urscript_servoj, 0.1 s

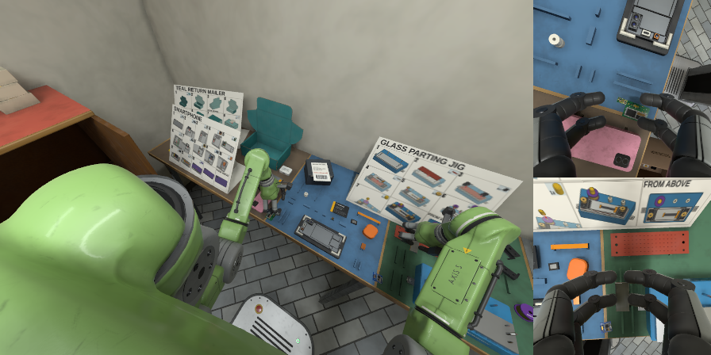R joints 7 -27 94 46 143 115 -134, 554 -253 110, 34 -3 -94, -1 -100 3, 8, tips 18 -14 129, 18 10 128, -18 15 131, -18 -15 131. L joints 16 -29 78 62 76 -143 64, 457 218 45, 8 -32 -94, -96 -28 2, 43, tips 18 29 131, 18 -29 131, -18 -29 131, -18 29 131. Torso joints 705. Base. Camera 100 43 696, 54 35 -76, 54 -84 0
servoj([0.1233, -0.4637, 1.6487, 0.7962, 2.4904, 1.9987, -2.3437]) # right
rq_move(240) # right
set_thumb([0.018, -0.014, 0.129]) # right
set_index([0.018, 0.010, 0.128]) # right
set_middle([-0.018, 0.015, 0.131]) # right
set_ring([-0.018, -0.015, 0.131]) # right
servoj([0.2751, -0.5037, 1.3639, 1.0745, 1.3330, -2.4883, 1.1085]) # left
rq_move(169) # left
set_thumb([0.018, 0.029, 0.131]) # left
set_index([0.018, -0.029, 0.131]) # left
set_middle([-0.018, -0.029, 0.131]) # left
set_ring([-0.018, 0.029, 0.131]) # left
set_torso([0.705])
set_base([0.000, 0.000, 0.0000])

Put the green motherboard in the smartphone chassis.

servoj([0.1229, -0.4599, 1.6466, 0.7928, 2.4898, 1.9987, -2.3433]) # right
set_thumb([0.018, -0.013, 0.129]) # right
set_index([0.018, 0.010, 0.129]) # right
set_middle([-0.018, 0.010, 0.128]) # right
set_ring([-0.018, -0.010, 0.128]) # right
servoj([0.3286, -0.5419, 1.4019, 1.0345, 1.4718, -2.5921, 0.9636]) # left
rq_move(170) # left
set_middle([-0.018, -0.030, 0.131]) # left
set_ring([-0.018, 0.029, 0.130]) # left
set_base([0.000, 0.000, -0.0002])
